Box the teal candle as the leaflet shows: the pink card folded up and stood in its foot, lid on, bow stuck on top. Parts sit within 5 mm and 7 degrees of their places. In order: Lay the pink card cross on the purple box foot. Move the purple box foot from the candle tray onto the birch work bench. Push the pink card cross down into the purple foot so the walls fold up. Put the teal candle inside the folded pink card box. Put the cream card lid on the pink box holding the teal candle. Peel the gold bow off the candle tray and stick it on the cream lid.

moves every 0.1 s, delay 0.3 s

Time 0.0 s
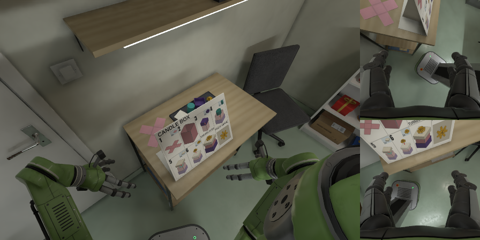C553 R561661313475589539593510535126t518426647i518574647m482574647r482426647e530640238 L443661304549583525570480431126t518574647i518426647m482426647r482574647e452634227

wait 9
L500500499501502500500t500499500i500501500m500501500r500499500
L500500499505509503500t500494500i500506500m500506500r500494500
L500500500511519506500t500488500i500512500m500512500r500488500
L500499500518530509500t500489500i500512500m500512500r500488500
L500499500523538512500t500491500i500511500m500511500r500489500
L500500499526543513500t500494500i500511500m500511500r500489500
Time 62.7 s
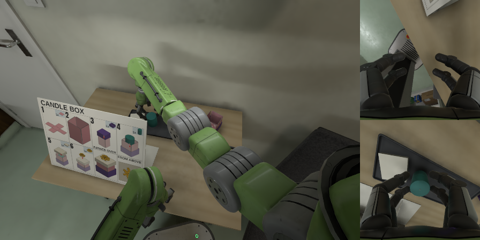C553 R464662381500600500596500526040t518472647i518527647m482530647r482469647e506599315 L478669280500600500564500577058t518537637i518463637m482464637r482536637e438624217

R526474497500501500500m500499500r500501500
R542478496500502500500r500499500e523510492
R552484495
R557487496499502500500
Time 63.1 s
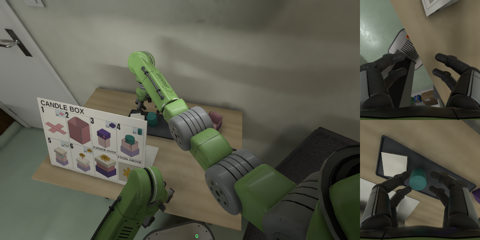C553 R466656381500600500596500526041t518472647i518529647m482528647r482472647e507598315 L478669280500600500564500577058t518537637i518463637m482464637r482536637e438624217

R558488496499503499500
R558487496499503499500
R557487495499503499500
R557487495499503499500
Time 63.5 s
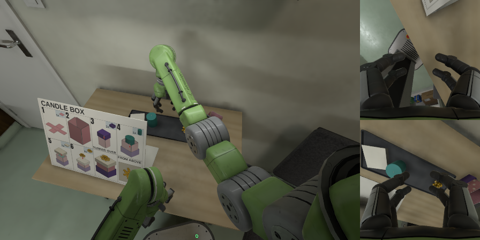C553 R487648379499600501597501523041t518472647i518529647m482528647r482472647e517603310 L478670280500600500564500577058t518537637i518463637m482464637r482536637e437624217

R557487495499503499500
R557487496499503500500
R557487496499503500500
R553490496499503499500
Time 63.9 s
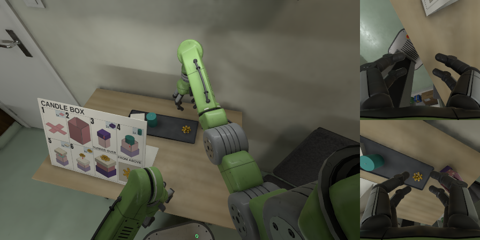C553 R511643378500600501598500519041t518472647i518529647m482528647r482471647e529603306 L478670280500600500564500577058t518537637i518463637m482464637r482536637e438624217

R545494496499502499500
R529503497
R513509498
R503510499
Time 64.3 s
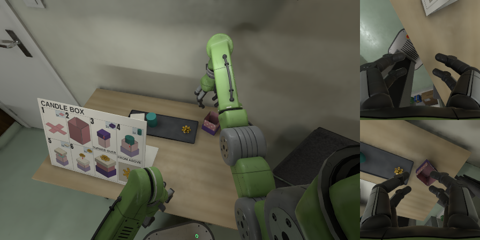C553 R532639376499600501599501515041t518472647i518529647m482528647r482471647e539601303 L478670280500600500564500577058t518537637i518463637m482464637r482536637e437624217

R501505499
hold
hold
hold
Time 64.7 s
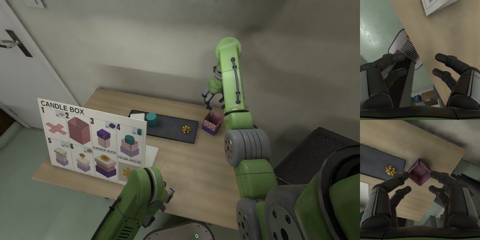C553 R538642376500600500599500515041t518472647i518529647m482528647r482471647e542603302 L478670280500600500564500577058t518537637i518463637m482464637r482536637e437624217

hold
R499500499
hold
hold
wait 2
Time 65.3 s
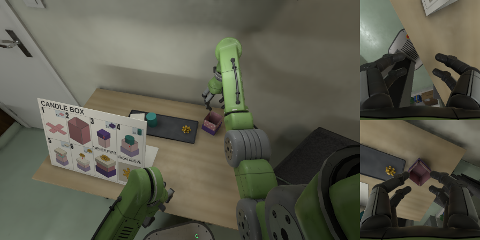C553 R538642376500600500599500515041t518472647i518529647m482528647r482471647e542603302 L478670280500600500564500577058t518537637i518463637m482464637r482536637e437624217

hold
hold
R499499499
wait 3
R490501499t500495500i500505500m500506500r500495500
R479503500t500489500i500511500m500511500r500489500e491497501
R466506501500499500500t500488500i500512500m500512500r500488500
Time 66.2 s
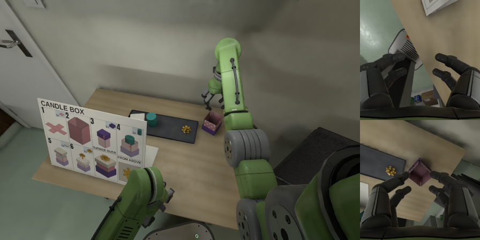C553 R538642376500600500599500515041t518472647i518529647m482528647r482471647e542603302 L478670280500600500564500577058t518537637i518463637m482464637r482536637e437624217

R458507502500498500500t500492500
R450509502501497500500i500504500
R447509502501497500500
R446510502
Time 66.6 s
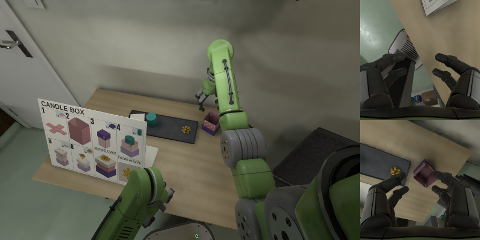C553 R530644376500600500599500515059t518462647i518537647m482537647r482463647e538603303 L478670280500600500564500577058t518537637i518463637m482464637r482536637e437624217

R446509503500498501500
R445509503501497501500
R445509502501497501500
R445510502501497500500e472486510 Le500501500
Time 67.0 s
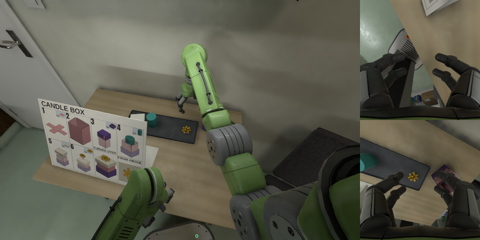C553 R512648377501600500598499518066t518459647i518541647m482541647r482459647e529602305 L478670280500600500564500577058t518537637i518463637m482464637r482536637e437624217

R447509502501497500500e471485511
R449508503e472487511
R454508502501498501500
R464505502
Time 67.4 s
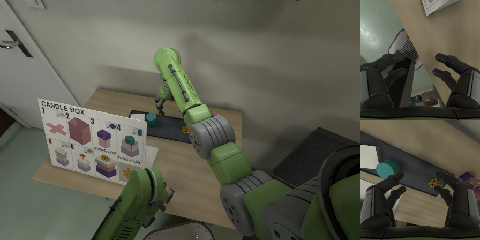C553 R489652379500600499598500522066t518459647i518541647m482541647r482459647e518599310 L478670280500600500564500577058t518537637i518463637m482464637r482536637e437625217

R475504501501498501500
R486502500
R494500500
hold
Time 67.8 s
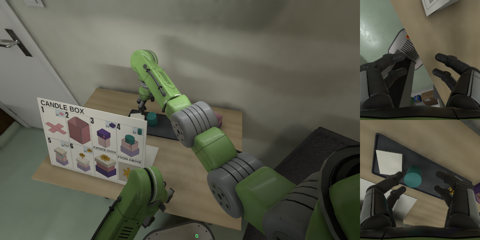C553 R468655380501600500597499525066t518459647i518541647m482541647r482459647e507592314 L478669280500600500564500577058t518537637i518463637m482464637r482536637e438624217

hold
hold
hold
hold
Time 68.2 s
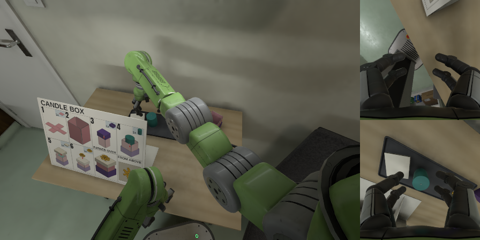C553 R464656381501600500596499526066t518459647i518541647m482541647r482459647e505590315 L478669280500600500564500577058t518537637i518463637m482464637r482536637e438624217

hold
hold
Re501505500 Le501499500
hold
R502500499
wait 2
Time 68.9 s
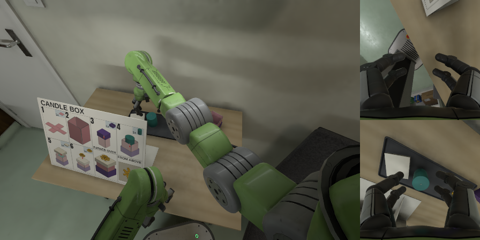C553 R464656381500600500596499526066t518459647i518541647m482541647r482459647e505591315 L478669280500600500564500577058t518537637i518463637m482464637r482536637e438624217

R501504498500500501500
R502509498t500503500i500497500m500497500r500503500
R502512499i500496499m500496499r500504499
R501510500t500511498i500484497m500484497r500516497
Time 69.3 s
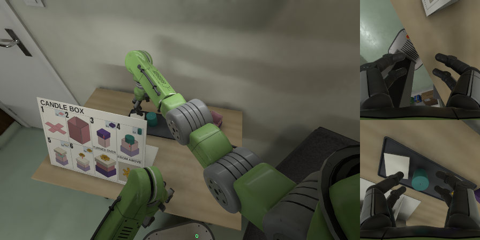C553 R464656381500600500596500526066t518459647i518541647m482541647r482459647e505591315 L478669280500600500564500577058t518537637i518463637m482464637r482536637e438624217

R501509499t500501500i500499500m500499500r500501500
R501509499t500509499i500488499m500488499r500512499
R501506499t500497500i500505501m500506501r500495501
Rr500496501
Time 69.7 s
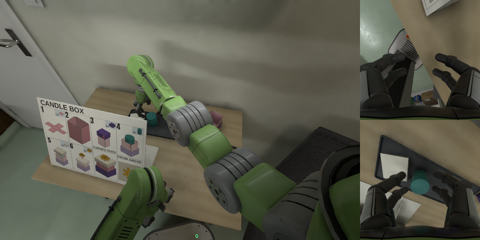C553 R464660381500600500596500526050t518466646i518532645m482532645r482468645e505593315 L478669280500600500564500577058t518537637i518463637m482464637r482536637e438624217

Rt500495501i500507501r500493501
Rt500503501i500497501m500497501r500503501
Ri500495500m500495500r500505500
Rt500505500
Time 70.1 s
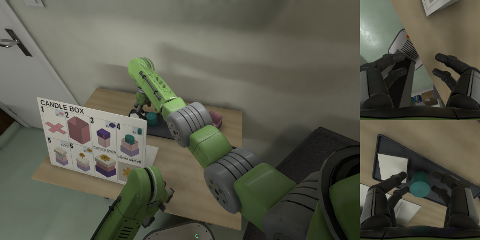C553 R464663381500600500596500526054t518465646i518534646m482535646r482465646e506594315 L478669280500600500564500577058t518537637i518463637m482464637r482536637e438624217

Rt500502500
Rt500507498i500491498m500491498r500509498
Rt500512497i500483496m500483496r500518496
Rt500514496i500479494m500478494r500522494
Rt500497501i500505501m500499500r500501500
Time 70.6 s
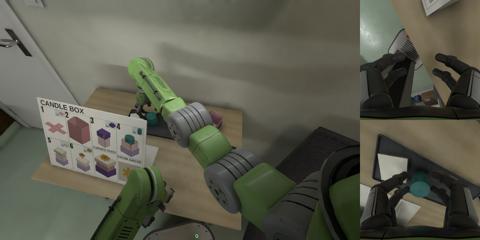C553 R464662381500600500596500526046t518469647i518530646m482531647r482468647e506594315 L478669280500600500564500577058t518537637i518463637m482464637r482536637e438624217

Ri500512504m500499501
Rr500501500
Rr500503500
hold
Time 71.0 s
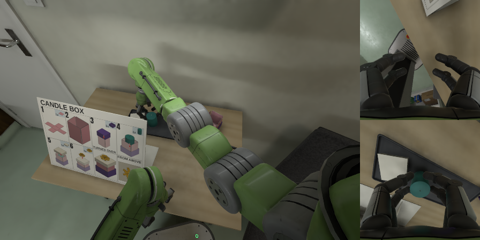C553 R464663381500600500596500526018t518480644i518514642m482529646r482470646e506595315 L478669280500600500564500577058t518537637i518463637m482464637r482536637e438624217

Ri500501500r500504500
R501499499m500497499
R501495499
R501492499m500496499r500505499
R501489499
R501489498
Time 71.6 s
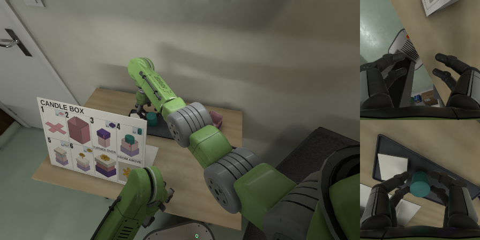C553 R464662381500600500596500526040t518472646i518528647m482530647r482469647e506594315 L478669280500600500564500577058t518537637i518463637m482464637r482536637e438624217

Rm500495499r500505499
hold
Rm500494499r500506499
R501498500
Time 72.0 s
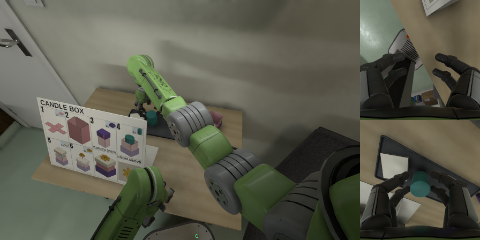C553 R464660381500600500596500526041t518472646i518528647m482530647r482470647e506593315 L478669280500600500564500577058t518537637i518463637m482464637r482536637e438624217

hold
Rr500506498
Rm500493498
Rr500507498
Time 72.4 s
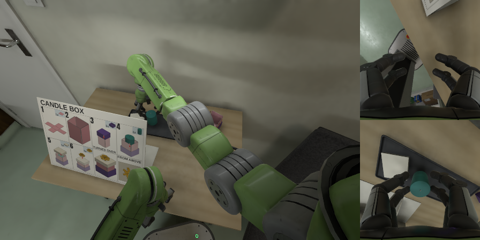C553 R464659381500600500596500526041t518472646i518528647m482530647r482470647e506593315 L478669280500600500564500577058t518537637i518463637m482464637r482536637e438624217

hold
hold
R504493499m500493499
R510487498
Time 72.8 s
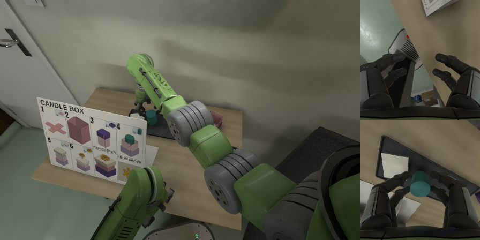C553 R464658381500600500596500526041t518472646i518528647m482530647r482470647e506593315 L478669280500600500564500577058t518537637i518463637m482464637r482536637e438624217

R522485497500501500500m500492499r500508499
R533487496499502500500
R541488496499502500500r500508498
R545488497500502500500r500509498e524508491
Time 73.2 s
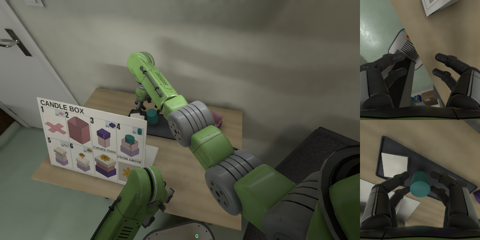C553 R466656381500600501597500526041t518472646i518528647m482530647r482470647e507593314 L478669280500600500564500577058t518537637i518463637m482464637r482536637e438624217

R546488496500502500500m500491498e524508492
R545488496499502499500e523506493
R545489496499502499500
R545489496499502499500r500509498
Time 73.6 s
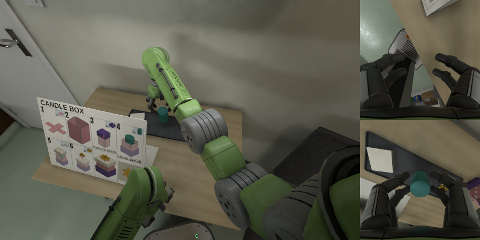C553 R479652380499600501597501524041t518472646i518528647m482530647r482470647e516596310 L478669280500600500564500577058t518537637i518463637m482464637r482536637e438624217

R545488496499502500500
R545488496499502500500m500490498
R545489496499502499500
R545488497499502499500r500510498
